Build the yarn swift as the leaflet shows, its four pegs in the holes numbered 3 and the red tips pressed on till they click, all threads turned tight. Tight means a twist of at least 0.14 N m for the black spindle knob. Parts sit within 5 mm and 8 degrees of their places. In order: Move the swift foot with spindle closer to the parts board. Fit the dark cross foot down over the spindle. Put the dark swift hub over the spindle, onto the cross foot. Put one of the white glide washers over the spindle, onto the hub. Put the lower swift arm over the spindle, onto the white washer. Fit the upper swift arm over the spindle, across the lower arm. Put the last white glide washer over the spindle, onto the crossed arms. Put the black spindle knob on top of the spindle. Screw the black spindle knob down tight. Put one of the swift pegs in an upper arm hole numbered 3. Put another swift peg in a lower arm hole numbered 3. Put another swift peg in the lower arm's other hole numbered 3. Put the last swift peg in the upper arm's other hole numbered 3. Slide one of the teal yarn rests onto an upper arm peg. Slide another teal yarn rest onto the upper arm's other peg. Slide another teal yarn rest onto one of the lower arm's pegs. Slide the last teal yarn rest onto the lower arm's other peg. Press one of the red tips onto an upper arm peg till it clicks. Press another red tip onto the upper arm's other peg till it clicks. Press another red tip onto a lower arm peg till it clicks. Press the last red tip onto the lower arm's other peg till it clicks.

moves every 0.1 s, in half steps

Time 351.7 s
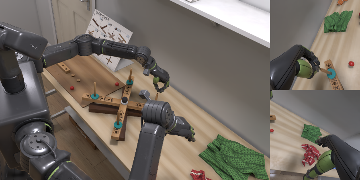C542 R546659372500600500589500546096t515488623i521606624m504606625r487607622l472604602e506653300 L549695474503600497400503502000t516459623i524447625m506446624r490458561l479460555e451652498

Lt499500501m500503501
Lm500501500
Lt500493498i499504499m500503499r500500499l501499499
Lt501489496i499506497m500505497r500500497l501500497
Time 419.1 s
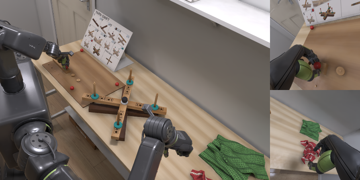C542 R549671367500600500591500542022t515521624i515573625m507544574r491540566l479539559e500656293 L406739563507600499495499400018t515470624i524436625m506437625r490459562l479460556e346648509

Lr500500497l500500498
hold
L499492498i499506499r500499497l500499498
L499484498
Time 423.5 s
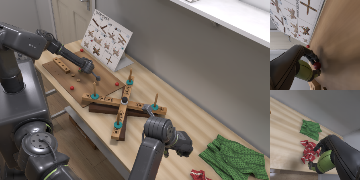C542 R549671367500600500591500542022t515521624i515573625m507544574r491540566l479539559e500656293 L429745567438572530466510407018t515470624i524437626m507437625r490458557l478458552e391665522

Li499507498m500502500r499499499l500500499
hold
hold
hold
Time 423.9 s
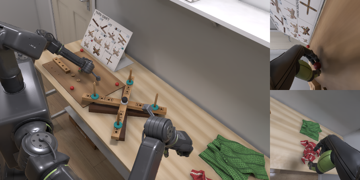C542 R549671367500600500591500542022t515521624i515573625m507544574r491540566l479539559e500656293 L429745567438572530466510407018t515470624i524437626m507437625r489457556l478458551e391665522

Lt501496499i499503499m500501499
Lt501500500i500501500m500500499
Lt500502500i500498500m500498500
Lt500504500i500496500m500495500
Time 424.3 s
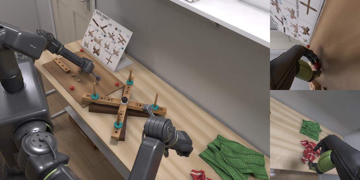C542 R549671367500600500591500542022t515521624i515573625m507544574r491540566l479539559e500656293 L429745567438572530466510407022t515472625i524436626m507436625r489457556l478458551e391665522

Li500495500
Li500496500m500497500r500500501l500500501
Lr500501502l500500503
Lr501502506l500501503
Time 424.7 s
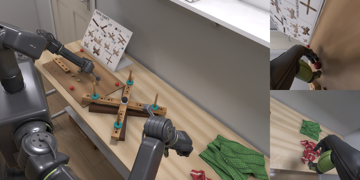C542 R549671367500600500591500542022t515521624i515573625m507544574r491540566l479539559e500656293 L429745567438572530466510407028t515475624i524431626m507432625r490458557l477458552e391665522

Lt500504500i500497500m500496501r500501504l501502505
Lm500496500r501503504l501501503
Lr500502504l501502504
Ll501501503
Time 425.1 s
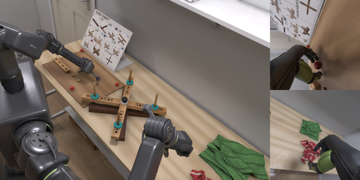C542 R549671367500600500591500542022t515521624i515573625m507544574r491540566l479539559e500656293 L429745567438572530466510407035t514478624i524429626m507428625r490461563l478461557e391665522

Ll501501503
Lr500499501
Lr500499501l500500501
Lr500499501
hold
Lr500500501
hold
L497496499497500497500i499499499
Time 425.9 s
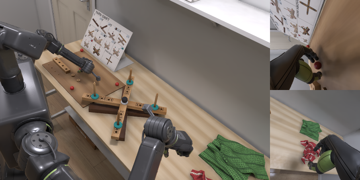C542 R549671367500600500591500542022t515521624i515573625m507544574r491540566l479539559e500656293 L429745567438572530466509407035t514479624i524428626m507428625r490460566l479461559e391665522

L497494499494502492500
L496494500493502485500
L496494500489502481500
L494494501487504477500
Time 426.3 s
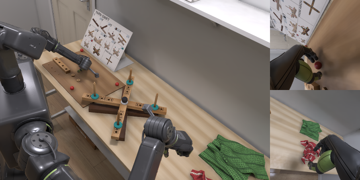C542 R549671367500600500591500542022t515521624i515573625m507544574r491540566l479539559e500656293 L429744567447581526465507407036t514479624i523428625m507428625r490460566l479461559e385662522

L495492503486504475500
L494494501486504474500
L495494503485506472500
L492496502483506473500
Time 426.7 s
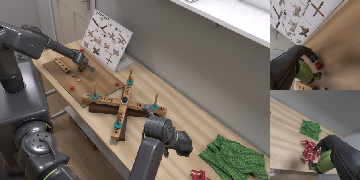C542 R549671367500600500591500542022t515521624i515573625m507544574r491540566l479539559e500656293 L429744567466592518462504407036t514479624i523428625m507428625r490460566l479461559e375659521

L492496502483504473500
L494496501485504472500
L494496501486506474500
L494498501486506475500
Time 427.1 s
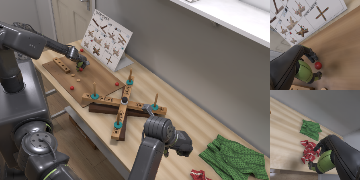C542 R549671367500600500591500542022t515521624i515573625m507544574r491540566l479539559e500656293 L429744567485599507460501409036t514479624i523428625m507428625r490460566l479461559e367655519

L493498503487504477500
L494500501488502479500
L496500500490502483500
L497498499492502488500
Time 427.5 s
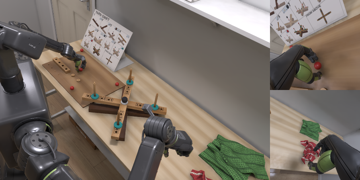C542 R549671367500600500591500542022t515521624i515573625m507544574r491540566l479539559e500656293 L429744567499600499458499409036t514479624i523428625m507428625r490460566l479461559e362653518

L497496499497502495500
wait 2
L499498498t501499500i500499500
L501498497t501494499i500501500m500502500r500500499
Lt500495500i500503500m500504500r500499500
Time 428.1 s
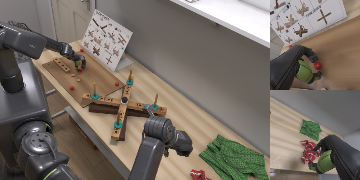C542 R549671367500600500591500542022t515521624i515573625m507544574r491540566l479539559e500656293 L429744567501600499457499410035t515477624i523427625m507428625r490460566l479461559e362653517

L499498498t500495500m500504500
Lt500497500i500504500m500504500r500500501
L499498498t500496500i500504500m500504500
Lt500496500m500504500
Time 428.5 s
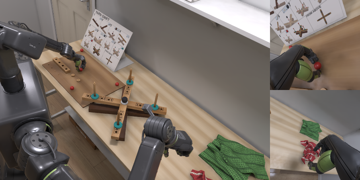C542 R549671367500600500591500542022t515521624i515573625m507544574r491540566l479539559e500656293 L429744567501600499457499410024t515472624i523432625m507434625r490460566l479461559e362653517

Li500504500m500504500
Lt500499500i500504500m500504500
Li500499500m499500500
Lt500495498i500500499m500501499r500500499l500500499
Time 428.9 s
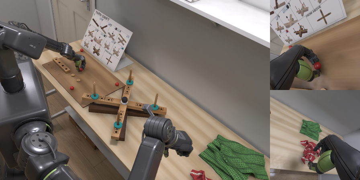C542 R549671367500600500591500542022t515521624i515573625m507544574r491540566l479539559e500656293 L429744567501600499457499410021t515471625i523434625m506436625r490460566l479461559e362653517

Lt501489497i500502499m500503498r500500497l501500497
Li500504499
Lt500492498r500500497
Lm499505498r500500497l501499497
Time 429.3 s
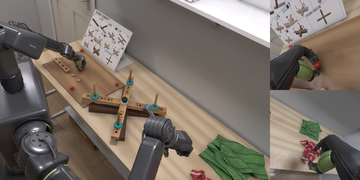C542 R549671367500600500591500542022t515521624i515573625m507544574r491540566l479539559e500656293 L429744567501600499457499410019t515468624i524434625m507436625r490460563l479461557e362653517

Li499504499r500500497
Lr500500497
Lm500504499r500500497l500500498
L499494498
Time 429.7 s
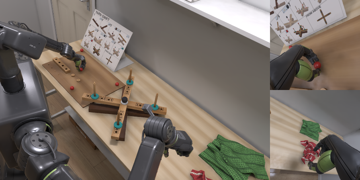C542 R549671367500600500591500542022t515521624i515573625m507544574r491540566l479539559e500656293 L429744567501600499457499410018t515468624i524434625m506437625r491460560l479460553e362653517

L499480498r500499497l500500498
L501460497
L507434492
L518418483500504500500r499499499l500499499
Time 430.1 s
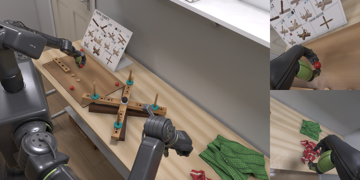C542 R549671367500600500591500542022t515521624i515573625m507544574r491540566l479539559e500656293 L430734566501600499457499410018t515468624i524434625m506436625r491459557l479460552e359651516

L538414469500512500500
L553418458500520500500
L560418453499522498500r500499499l500499499
L561420450499520498500
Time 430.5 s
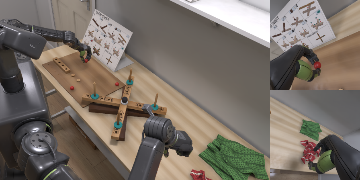C542 R549671367500600500591500542022t515521624i515573625m507544574r491540566l479539559e500656293 L440719559501600499446500416018t515468624i524434625m506436625r490458557l479459551e357650515

L562420449499520498500
L563420451499520498500
L564424448499520498500
L565428446500518500500
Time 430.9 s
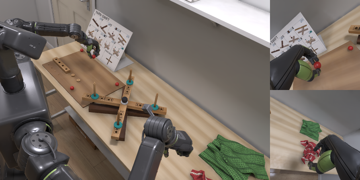C542 R549671367500600500591500542022t515521624i515573625m507544574r491540566l479539559e500656293 L455700547502600499433500426018t515468624i524434625m506436625r490458556l478458551e361650517

L572436442500518500500
L574446441499518498500
L579458437499524498500
L582468433499530498500
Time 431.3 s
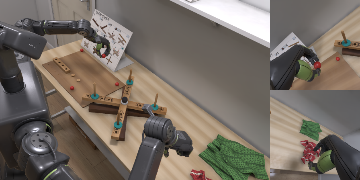C542 R549671367500600500591500542022t515521624i515573625m507544574r491540566l479539559e500656293 L470691536502600499424501435018t515468624i524434625m506436625r490458556l478458551e374651521

L584480430499530498500
L585488432501528497500
L585494432501528497500
L585496432499528498500
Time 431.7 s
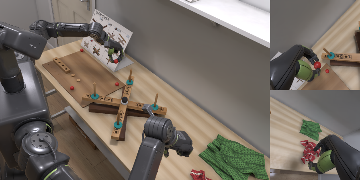C542 R549671367500600500591500542022t515521624i515573625m507544574r491540566l479539559e500656293 L491688520503600498410502456018t515468624i524434625m506436625r490458556l478458551e391653523

L584498430499526498500e581478498
L584498430501526497500e583472493
L583496433501526497500
L584500430499526498500
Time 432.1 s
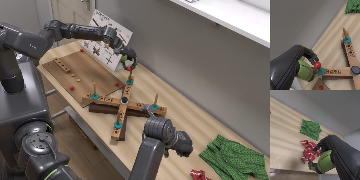C542 R549671367500600500591500542022t515521624i515573625m507544574r491540566l479539559e500656293 L510688505503600498403502475018t515468624i524434625m506436625r490458556l478458551e410650522

L584498430498526496500
L583500431500526496500
L583500431501526497500
L582498433499528498500e585496456
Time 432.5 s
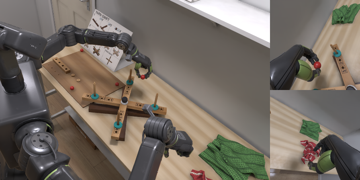C542 R549671367500600500591500542022t515521624i515573625m507544574r491540566l479539559e500656293 L529688490504600497400503494018t515468624i524434625m506436625r490458556l478458551e429651515

L573498440499532498500
L563500446501532497500
L561506450500524496500
L556512454499514498500
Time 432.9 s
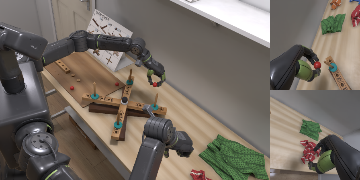C542 R549671367500600500591500542022t515521624i515573625m507544574r491540566l479539559e500656293 L544689478504600496401505514018t515468624i524434625m506436625r490458556l478458551e444651504

L538518469
L520522482501502497500
L505514496
hold
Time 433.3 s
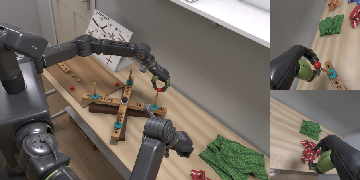C542 R549671367500600500591500542022t515521624i515573625m507544574r491540566l479539559e500656293 L549693475505600497401505516018t515468624i524434625m506436625r490458556l478458551e450654499

hold
hold
hold
L497498499
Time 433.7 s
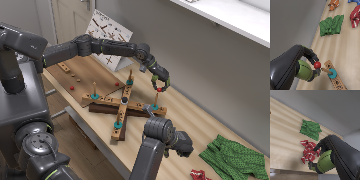C542 R549671367500600500591500542022t515521624i515573625m507544574r491540566l479539559e500656293 L549693475505600496401505516018t515468624i524434625m506436625r490458556l478458551e449654499

L496504500t499493498i499505499r500499500
L496512500
L494516501498500501500
L496512500
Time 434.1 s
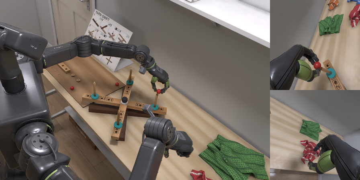C542 R549671367500600500591500542022t515521624i515573625m507544574r491540566l479539559e500656293 L548696475504600496401505516018t514469624i523434625m506436625r490457556l478458551e449655499

L496510502500500500500
L498512501
L498512501
L498512501
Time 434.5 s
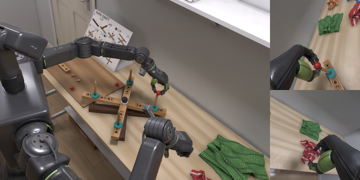C542 R549671367500600500591500542022t515521624i515573625m507544574r491540566l479539559e500656293 L548698475504600496401505516018t514469624i523434625m506436625r490457556l478458551e449657499

L497510499
L497508499
L496506500
hold
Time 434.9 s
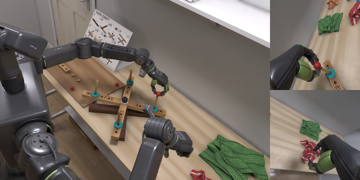C542 R549671367500600500591500542022t515521624i515573625m507544574r491540566l479539559e500656293 L549700474505600496401505516018t514469624i523434625m506436625r490457556l478458551e449657499

L492504502t501493498m500505498
L490504502
L489504505
L489504505
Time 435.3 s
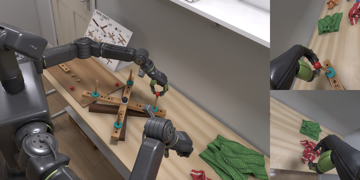C542 R549671367500600500591500542022t515521624i515573625m507544574r491540566l479539559e500656293 L548700475505600496401505516018t514469624i523434625m506437625r490457556l478458551e449658499

hold
L498504501
L502506499
L502508499
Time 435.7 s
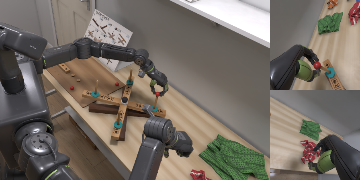C542 R549671367500600500591500542022t515521624i515573625m507544574r491540566l479539559e500656293 L548701475505600496401505516018t514469624i523434625m506437624r490457556l478458551e449658499

hold
L498506501
hold
L496504502
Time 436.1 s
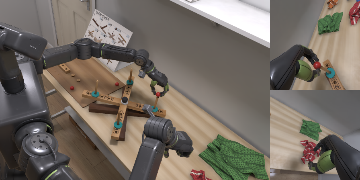C542 R549671367500600500591500542022t515521624i515573625m507544574r491540566l479539559e500656293 L548701475505600496401505516018t514469624i523434625m506437624r490457556l478458551e449658499

hold
hold
L494498501
L492492502
L492488502
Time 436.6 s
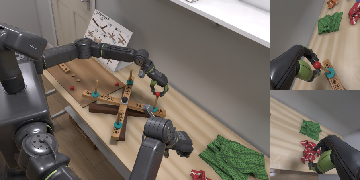C542 R549671367500600500591500542022t515521624i515573625m507544574r491540566l479539559e500656293 L548701475504600496401505516018t514469624i523435625m506437624r490457556l478458551e449658499

L493486503e501486502
L493486503
L494486501
hold
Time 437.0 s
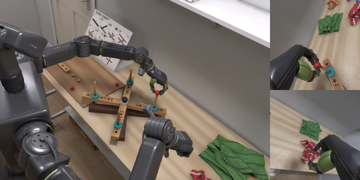C542 R549671367500600500591500542022t515521624i515573625m507544574r491540566l479539559e500656293 L547698475504600496401505516018t514469624i523435625m506437624r490457556l478458551e448656500

hold
hold
hold
hold
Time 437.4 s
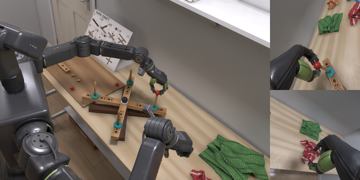C542 R549671367500600500591500542022t515521624i515573625m507544574r491540566l479539559e500656293 L547698475504600496401505516018t514469624i523434625m506437624r490457556l478458551e448656500

L496498502
L495498503
hold
hold
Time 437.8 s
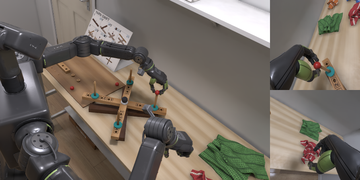C542 R549671367500600500591500542022t515521624i515573625m507544574r491540566l479539559e500656293 L547698475504600496401505516018t514469624i523434625m506437624r490457556l478458551e448656500

hold
Lt501496499i500502499m500502499
Lt499500500i500501500m500501500
Lt500502500i500498500m500498500
Lt500504500i500496500m500495500
Li500496500
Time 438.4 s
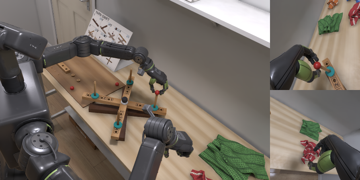C542 R549671367500600500591500542022t515521624i515573625m507544574r491540566l479539559e500656293 L547698475504600496401505516023t514472624i523433625m506435624r490457556l478458551e448656500

Lt500503500m500496500
Lt500503500i500500501r500502504l500501501
Li500500501m500498501r500501504l500502505
L498492501503500501500r500502507l500502504
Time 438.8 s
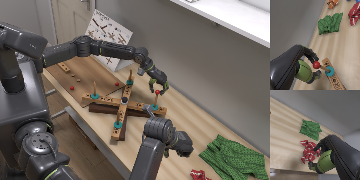C542 R549671367500600500591500542022t515521624i515573625m507544574r491540566l479539559e500656293 L547698475504600496401505516030t514475624i523430626m506431625r490459560l478460553e448656500

L500484500505500506500t501502501l501501506
L499478498506500508500t501500500r500501505
L499474498r500500502l501500504
L497478499t500499500r500500502l500500502
